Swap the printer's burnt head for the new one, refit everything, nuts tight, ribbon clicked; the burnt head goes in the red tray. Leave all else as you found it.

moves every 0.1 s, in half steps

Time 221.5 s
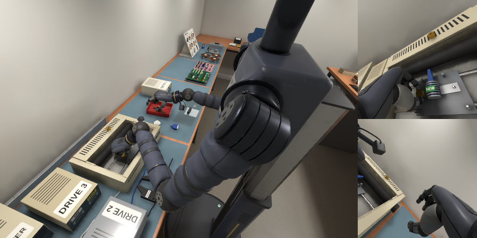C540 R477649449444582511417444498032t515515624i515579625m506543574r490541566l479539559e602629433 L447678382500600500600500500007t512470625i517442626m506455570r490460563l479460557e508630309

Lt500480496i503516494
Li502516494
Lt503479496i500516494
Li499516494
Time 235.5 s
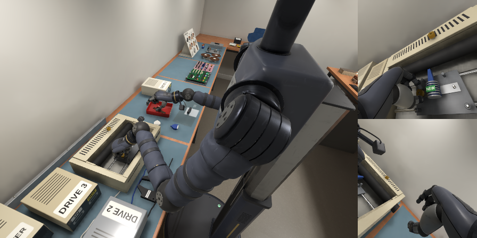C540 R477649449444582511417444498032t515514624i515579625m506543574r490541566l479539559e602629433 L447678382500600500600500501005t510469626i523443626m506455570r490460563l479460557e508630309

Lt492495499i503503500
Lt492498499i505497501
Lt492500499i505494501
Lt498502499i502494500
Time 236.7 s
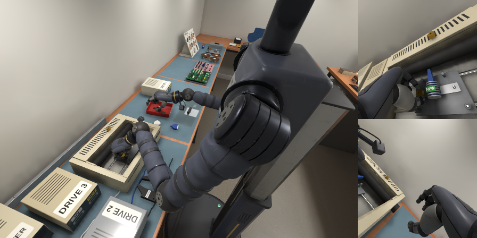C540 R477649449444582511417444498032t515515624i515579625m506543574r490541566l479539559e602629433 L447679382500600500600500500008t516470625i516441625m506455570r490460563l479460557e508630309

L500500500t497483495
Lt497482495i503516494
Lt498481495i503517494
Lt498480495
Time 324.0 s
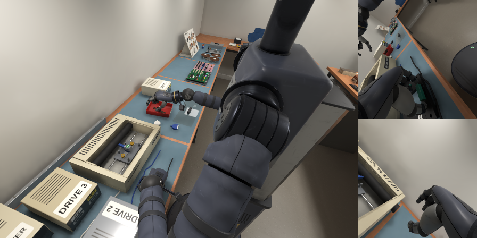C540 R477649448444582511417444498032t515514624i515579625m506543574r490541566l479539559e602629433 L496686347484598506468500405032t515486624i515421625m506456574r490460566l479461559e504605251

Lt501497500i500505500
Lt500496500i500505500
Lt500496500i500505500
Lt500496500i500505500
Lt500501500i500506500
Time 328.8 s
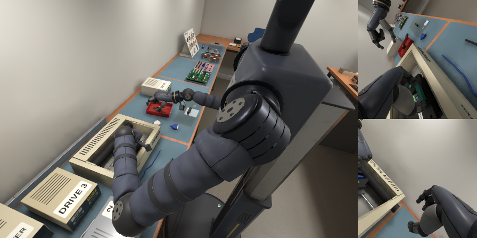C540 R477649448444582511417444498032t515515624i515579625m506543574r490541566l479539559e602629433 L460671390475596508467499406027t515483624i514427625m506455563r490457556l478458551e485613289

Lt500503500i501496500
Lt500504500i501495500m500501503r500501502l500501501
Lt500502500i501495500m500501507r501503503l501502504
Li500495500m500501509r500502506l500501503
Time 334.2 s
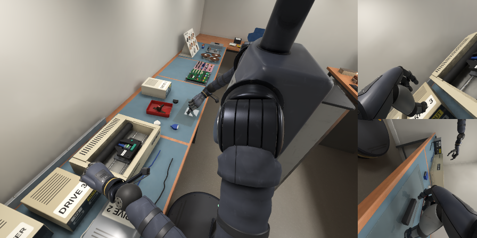C540 R540687504440577522465500406056t515498624i515594626m506543574r490541566l479539559e606587480 L438649332449582525565556449031t515485625i515421626m506457575r490460566l478461560e538618254

R499518498t500505500i500496500
R500508500t500505500i500496500
Rt500505500i500496500
Rt500505500i500496500
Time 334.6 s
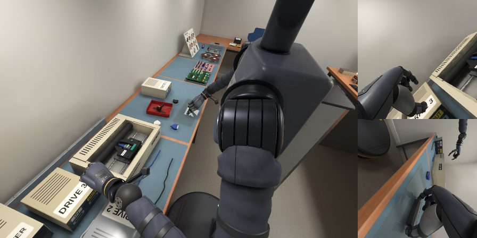C540 R540689504440577522465500406047t515504624i515589626m506543574r490541566l479539559e605590479 L438649332449582525565556449031t515485625i515421626m506457575r490460566l478461560e538618254

Rt500505500i500496500
Rt500501500i501500500
Rt500507500i500493500m500500499r500500499l500500499
Rt501515500i501486500m500500497r500500497l500500498
Rt501520499i501480499l501500497
Rm500500497r500500497
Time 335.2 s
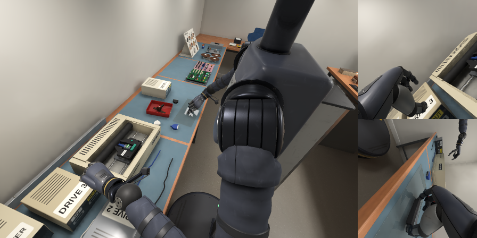C540 R540689504440577522465500406043t515507624i515586626m506543572r490541564l479539557e605590479 L438649332449582525565556449031t515485625i515421626m506457575r490460566l478461560e538618254

Rt501520498i502480498m500500497r500500497l501501497
Rm500500497
R501500502m500500497r500500497l500500498
Rt500520499m500500497r500500497l500500498
hold
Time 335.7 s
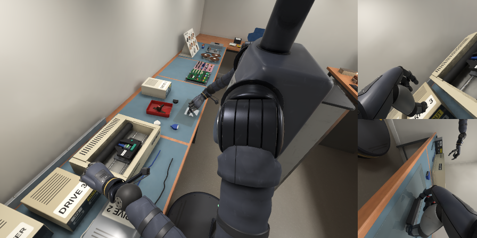C540 R540689504440577522465500406043t515507624i516586625m506543567r490540559l479540553e605590479 L438649332449582525565556449031t515485625i515421626m506457575r490460566l478461560e538618254

Rm500500497r500501497l500501498
hold
R500494500i501481499m500500497
R500484500
R501460502t501520499m500501498r500501499l500501499
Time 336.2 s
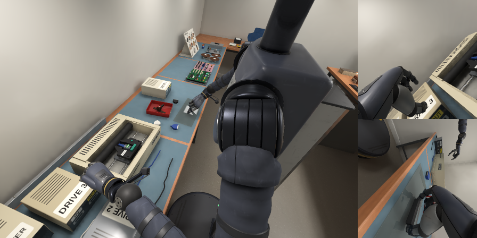C540 R540688504440577522465500406043t515507624i516586626m506544564r490541557l479540552e606588479 L438649332449582525565556449031t515485625i515421626m506457575r490460566l478461560e538618254

R502428499
R502402499
R501388497m500501500r499501499l500501500
R493394483501498502500
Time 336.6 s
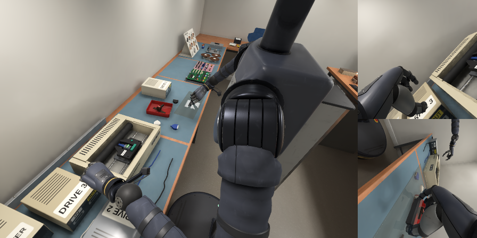C540 R541672504440577523465500406043t515507625i516586626m506544563r490542556l478541551e608565486 L438649332449582525565556449031t515485625i515421626m506457575r490460566l478461560e538618254

R481416460
R470444432
R463470403
R457488383
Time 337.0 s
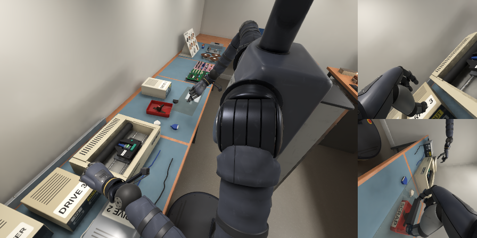C540 R536656493440576523466501406044t515507625i516586626m506545563r489543556l478542551e597544490 L438649332449582525565556449031t515485625i515421626m506457575r490460566l478461560e538618254

R456494378
R454494378498498501500
R448494380
R452494400
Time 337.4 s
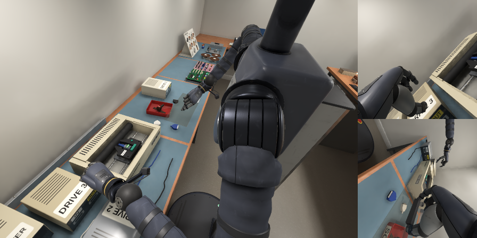C540 R526655466440577522466500406044t516507625i516586626m506545563r489543556l478542551e601551489 L438649332449582525565556449031t515485625i515421626m506457575r490460566l478461560e538618254

R466496433
R476498457
R479498465
R479498465
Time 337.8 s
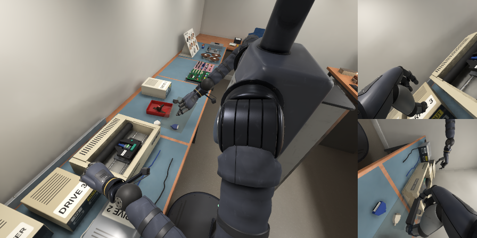C540 R517654451439576522466500406044t516507625i516586626m506545563r489543556l478542551e605561488 L438649332449582525565556449031t515485625i515421626m506457575r490460566l478461560e538618254

R476498463
R473498460500498500500
R467498456
R460498454e465538503
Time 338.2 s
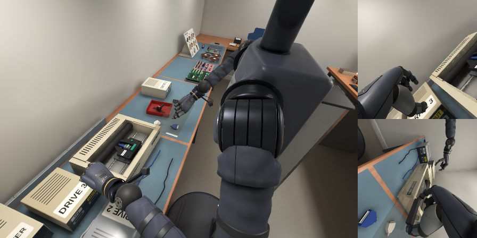C540 R511654442439576522467500406044t516507625i516586626m506545563r489543556l478542551e602569488 L438649332449582525565556449031t515485625i515421626m506457575r490460566l478461560e538618254

R457498450
R450498447
R432502429
R413500416500498500500
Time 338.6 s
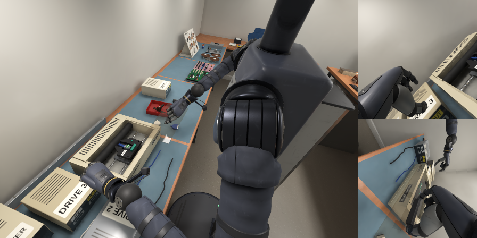C540 R499655429439576521467500406044t516507625i516586626m506545563r489543556l478542551e591581487 L438649332449582525565556449031t515485625i515421626m506457575r490460566l478461560e538618254

R403500411
R401500411
R402502413
R402502415
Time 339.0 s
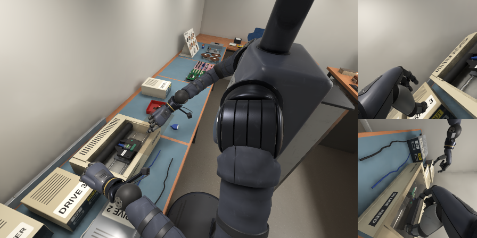C540 R477655410439577521468500405044t516507625i516586626m506545563r489543556l478542551e568600478 L438649332449582525565556449031t515485625i515421626m506457575r490460566l478461560e538618254

R403502417498498501500
R408504422
R426512439
R451520459
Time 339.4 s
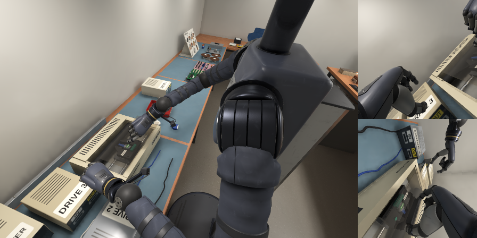C540 R458657393439577520468500405044t516507625i516586626m506545563r489543556l478542551e548608464 L438649332449582525565556449031t515485625i515421626m506457575r490460566l478461560e538618254

R479520481
R497516497
hold
R502502499
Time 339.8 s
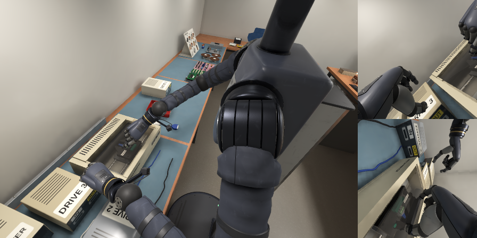C540 R455661391439577520468500405044t516507625i516586626m506545563r489543556l478542551e545610460 L438649332449582525565556449031t515485625i515421626m506457575r490460566l478461560e538618254

hold
hold
R500504500
R501510502499500498500
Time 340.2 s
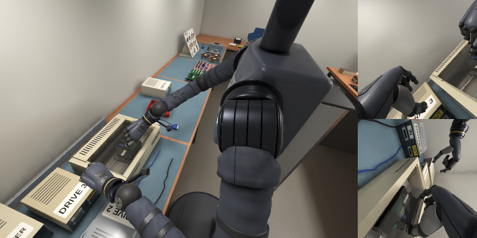C540 R455661391439577520468500405044t516507625i516586626m506545563r489543556l478542551e545610460 L438649332449582525565556449031t515485625i515421626m506457575r490460566l478461560e538618254

R500516500
R498516501
R500514500
R500510500
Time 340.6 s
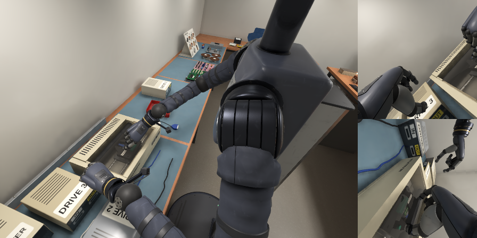C540 R454665391440577520468500405044t516507625i516586626m506545563r489543556l478542551e545611459 L438649332449582525565556449031t515485625i515421626m506457575r490460566l478461560e538618254

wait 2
Rt502519498
hold
Rt501515499i500485499
Rt500505500i500495500
Rt500499500i500501500
